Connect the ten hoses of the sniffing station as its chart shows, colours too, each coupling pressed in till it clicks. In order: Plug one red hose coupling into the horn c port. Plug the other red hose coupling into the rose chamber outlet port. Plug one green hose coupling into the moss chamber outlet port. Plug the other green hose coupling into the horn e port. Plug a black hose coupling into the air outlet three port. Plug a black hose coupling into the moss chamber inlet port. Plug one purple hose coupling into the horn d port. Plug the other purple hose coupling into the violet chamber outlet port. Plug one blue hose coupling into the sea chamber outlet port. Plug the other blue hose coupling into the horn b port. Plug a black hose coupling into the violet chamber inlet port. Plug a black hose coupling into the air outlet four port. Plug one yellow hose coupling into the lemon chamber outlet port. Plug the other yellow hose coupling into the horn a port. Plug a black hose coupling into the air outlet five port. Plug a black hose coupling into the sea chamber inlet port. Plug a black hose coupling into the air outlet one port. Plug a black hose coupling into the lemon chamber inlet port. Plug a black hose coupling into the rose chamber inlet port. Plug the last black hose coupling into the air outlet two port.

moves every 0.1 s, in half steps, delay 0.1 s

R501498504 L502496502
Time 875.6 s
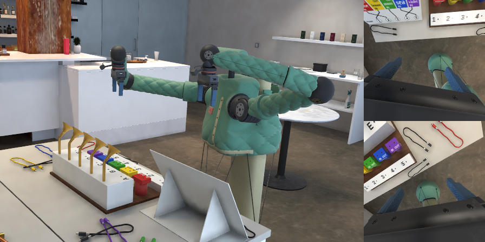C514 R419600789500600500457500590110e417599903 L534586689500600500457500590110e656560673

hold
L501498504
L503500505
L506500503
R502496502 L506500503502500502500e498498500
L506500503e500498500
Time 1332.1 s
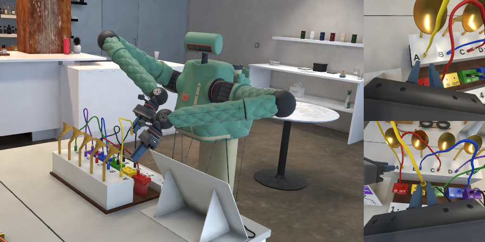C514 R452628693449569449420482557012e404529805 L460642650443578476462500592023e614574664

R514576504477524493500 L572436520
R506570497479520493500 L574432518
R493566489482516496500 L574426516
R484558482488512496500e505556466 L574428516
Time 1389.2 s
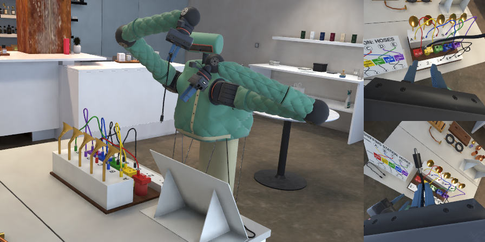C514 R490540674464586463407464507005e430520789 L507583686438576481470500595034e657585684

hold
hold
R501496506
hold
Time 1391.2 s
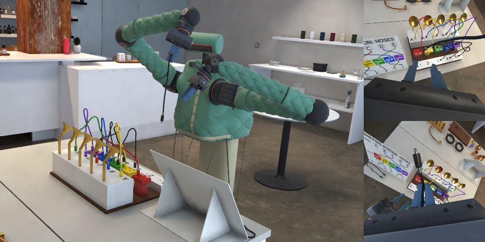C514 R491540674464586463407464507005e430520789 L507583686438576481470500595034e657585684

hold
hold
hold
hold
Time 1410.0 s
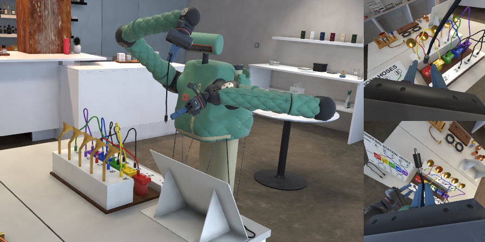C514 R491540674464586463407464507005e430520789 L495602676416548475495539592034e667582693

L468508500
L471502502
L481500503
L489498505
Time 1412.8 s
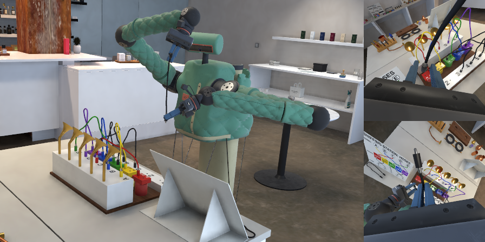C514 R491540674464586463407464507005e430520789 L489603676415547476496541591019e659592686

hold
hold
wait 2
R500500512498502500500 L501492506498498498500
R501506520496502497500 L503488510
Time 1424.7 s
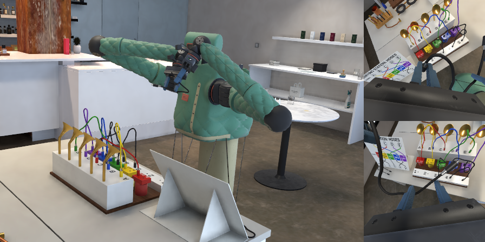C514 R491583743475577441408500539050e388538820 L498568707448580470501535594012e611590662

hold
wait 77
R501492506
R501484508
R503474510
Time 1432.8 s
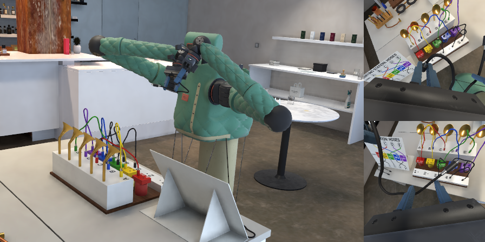C514 R491583744475577441408500539050e388538820 L498568707448580470501535594012e611590662

R506466513 L501496504
R506458515
R506456517
R504464513
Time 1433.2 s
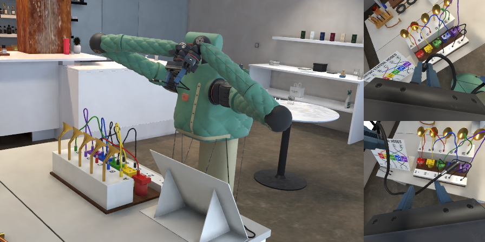C514 R492576746475577441408500539050e389534822 L498568707448580470501535594012e611590662

R503478510
R501490506
hold
hold
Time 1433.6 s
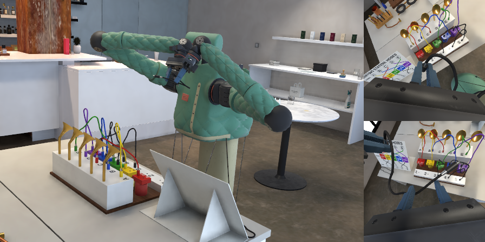C514 R493572747475577441408500539050e390532823 L498568707448580470501535594012e611590662

hold
hold
hold
hold
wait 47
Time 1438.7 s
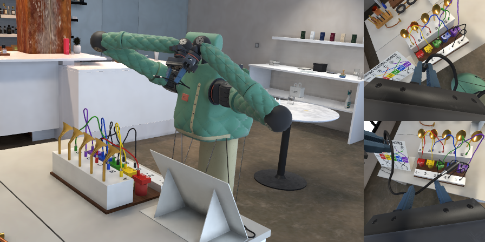C514 R493572747475577441408500539050e390532823 L498568707448580470501535594012e611590662

hold
hold
hold
hold
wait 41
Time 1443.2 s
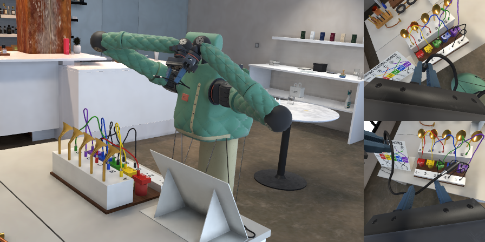C514 R493572747475577441408500539050e390532823 L498568707448580470501535594012e611590662

hold
hold
hold
hold
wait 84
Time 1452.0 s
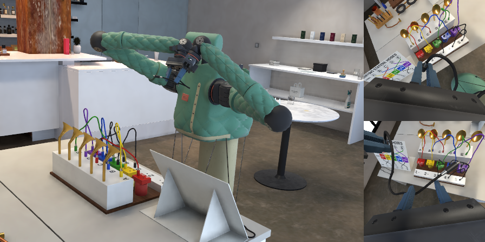C514 R493572747475577441408500539050e390532823 L498568707448580470501535594012e611590662

hold
hold
hold
hold
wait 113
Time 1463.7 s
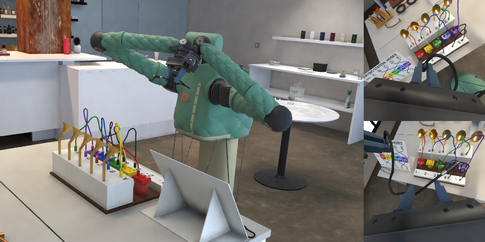C514 R493572747475577441408500539050e390532823 L498568707448580470501535594012e611590662

hold
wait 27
R499496504 L498496502
R501494506 L494496499
R501492506 L489498494
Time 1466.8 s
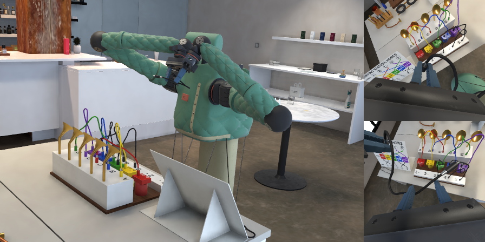C514 R493572747475577441408500539050e390532823 L498567707448580470501535594012e611590662

R503490508 L483498490
R503490510 L482496485e496508497
R505490511 L480496485e494506497
R505490511 L482496487e494506497
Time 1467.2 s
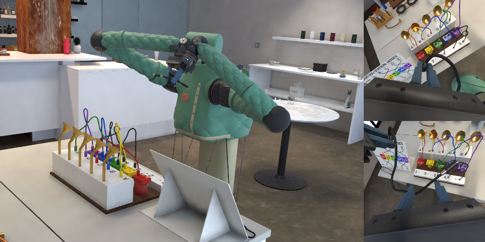C514 R493571748475577441408500539050e390531824 L494568703449580470501535594012e609591662

R503488510 L482496487
R503488510 L482496485
R503490508 L482496487
R503492506 L485496492
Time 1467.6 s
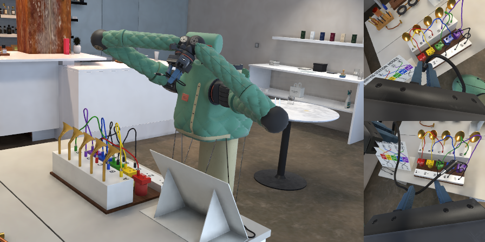C514 R494569749475577441408500539050e390530825 L491568700449580470501535594012e607591661

L490496497
R501496506 L496496499
hold
hold
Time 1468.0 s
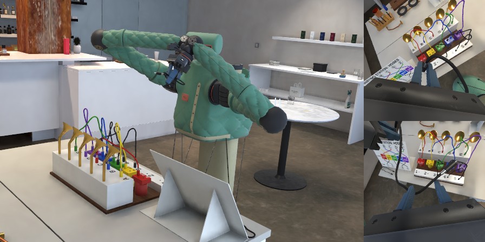C514 R494568750475577441408500539050e390529825 L489568698448580470501535594012e605592661

hold
hold
hold
hold
R501496504
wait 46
R499498504500500500516
R499498504501504496500
R498498502503508492500
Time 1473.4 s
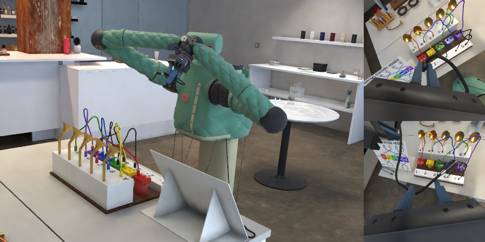C514 R494568750475577441408500539050e390529825 L489568698448580470501535594012e605592661

R496498501506514485500
R494498501509520481500
R492498501509524477500
R490498499509526477500
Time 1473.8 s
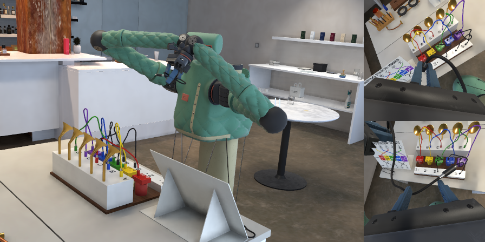C514 R493568749477581446412507548066e390531824 L489568698448580470501535594012e605592661

R490498499511528477500
R492498501511528477500
R494498501511528479500
R492498501513528480500
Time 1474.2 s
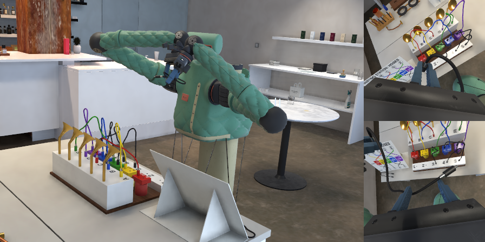C514 R491569749482588457425516564066e388534824 L489568698448580470501535594012e605592661

R492496501513528482500
R492496501513530482500
R492498499512530484500
R492498499514530484500
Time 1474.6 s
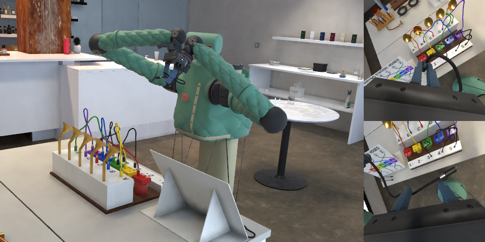C514 R489568748486594468443519580066e388536823 L489568698448580470501535594012e605592661

R492498501514530486500
R492496503512528488500
R494496501510520489500
R496496501507514493500e498506498
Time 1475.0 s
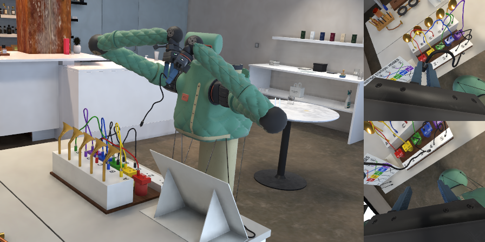C514 R488569747491598480463515592066e387536823 L489568698448580470501535594012e605592661

R499498504503508496500
hold
R501498504
hold
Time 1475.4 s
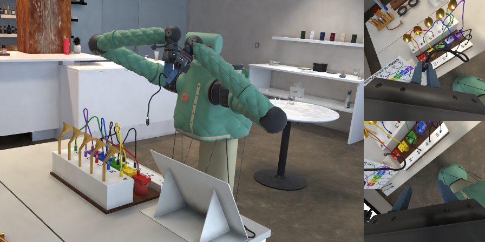C514 R487568747493598484470514594066e387536823 L489568698448580470501535594012e605592661

hold
hold
hold
hold
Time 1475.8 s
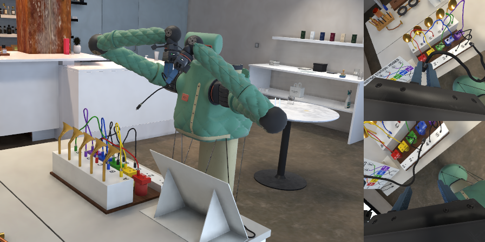C514 R487569747493598484470514594066e387536823 L489568698448580470501535594012e605592661

hold
hold
hold
hold
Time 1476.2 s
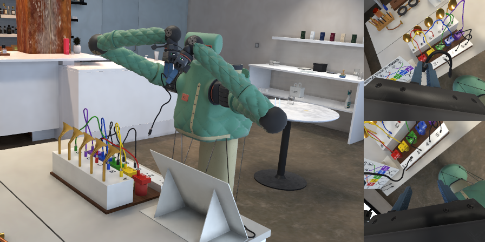C514 R487569747493598484470514594066e387536823 L489568698448580470501535594012e605592661

hold
hold
hold
hold
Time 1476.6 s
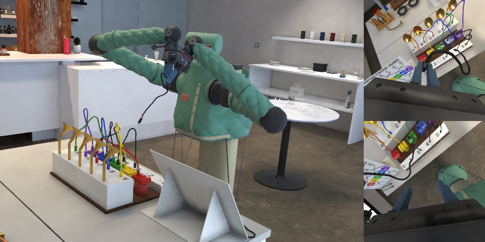C514 R487569747493598484470514594066e387536823 L489568698448580470501535594012e605592661

hold
hold
hold
hold
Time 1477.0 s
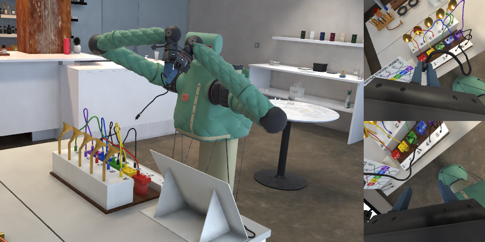C514 R487569747493598484470514594066e387536823 L489568698448580470501535594012e605592661

hold
hold
hold
hold
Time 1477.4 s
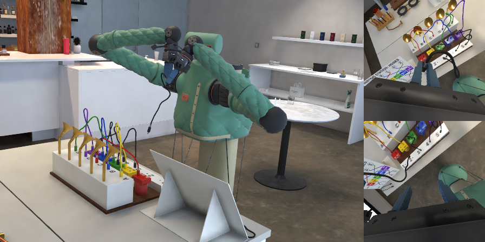C514 R487569747493598484470514594066e387536823 L489568698448580470501535594012e605592661

hold
hold
hold
hold
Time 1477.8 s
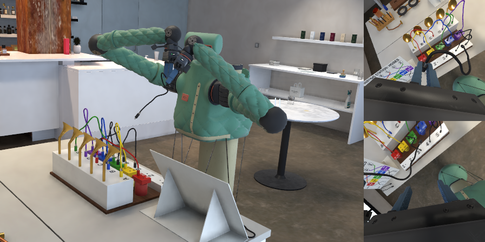C514 R487569747493598484470514594066e387536823 L489568698448580470501535594012e605592661

hold
hold
hold
hold
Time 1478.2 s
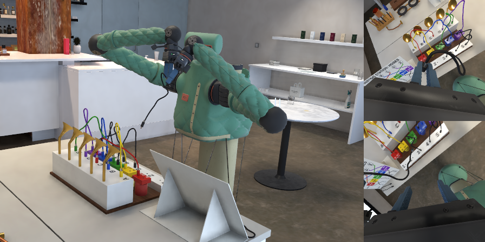C514 R487569747493598484470514594066e387536823 L489568698448580470501535594012e605592661

hold
hold
hold
hold
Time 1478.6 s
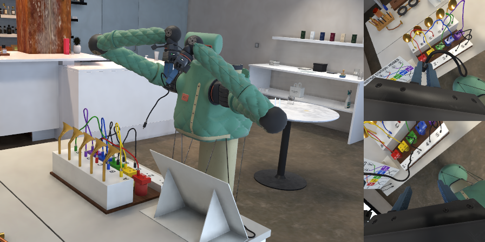C514 R487569747493598484470514594066e387536823 L489568698448580470501535594012e605592661

hold
hold
hold
hold
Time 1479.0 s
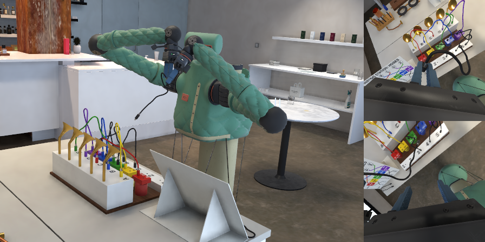C514 R487569747493598484470514594066e387536823 L489568698448580470501535594012e605592661

hold
hold
hold
hold
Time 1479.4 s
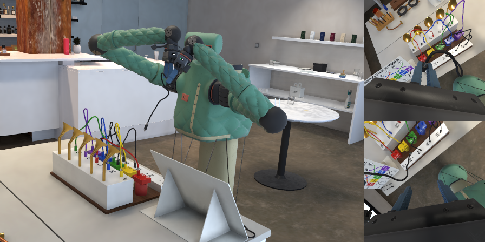C514 R487569747493598484470514594066e387536823 L489568698448580470501535594012e605592661

hold
hold
hold
hold
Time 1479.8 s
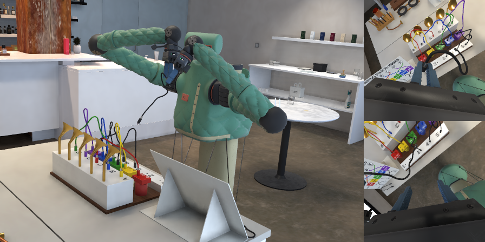C514 R487569747493598484470514594066e387536823 L489568698448580470501535594012e605592661

hold
hold
hold
hold
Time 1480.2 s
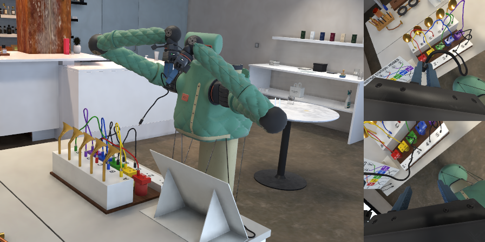C514 R487569747493598484470514594066e387536823 L489568698448580470501535594012e605592661

hold
hold
hold
hold
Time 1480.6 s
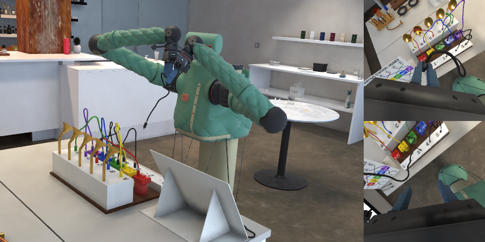C514 R487569747493598484470514594066e387536823 L489568698448580470501535594012e605592661

hold
hold
hold
hold
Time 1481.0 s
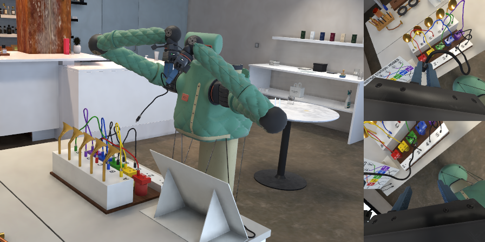C514 R487569747493598484470514594066e387536823 L489568698448580470501535594012e605592661

hold
hold
hold
hold
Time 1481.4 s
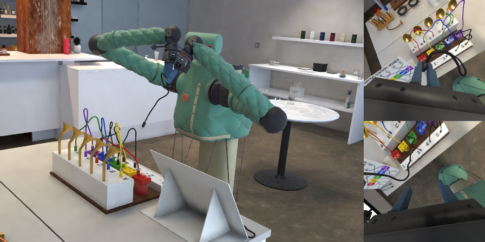C514 R487569747493598484470514594066e387536823 L489568698448580470501535594012e605592661

hold
hold
hold
hold
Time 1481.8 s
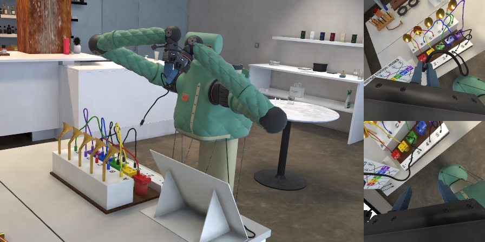C514 R487569747493598484470514594066e387536823 L489568698448580470501535594012e605592661

hold
hold
hold
hold
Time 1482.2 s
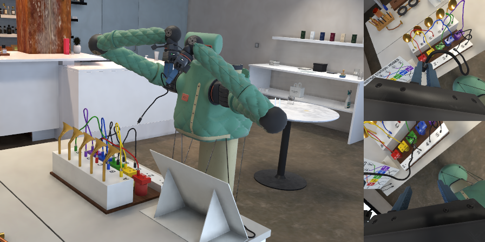C514 R487569747493598484470514594066e387536823 L489568698448580470501535594012e605592661

hold
hold
hold
hold
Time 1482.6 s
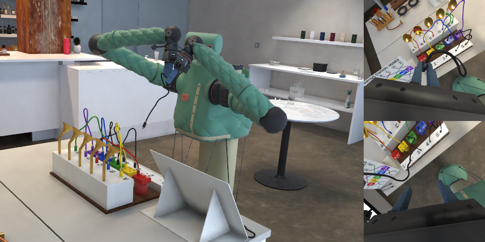C514 R487569747493598484470514594066e387536823 L489568698448580470501535594012e605592661

hold
hold
hold
hold
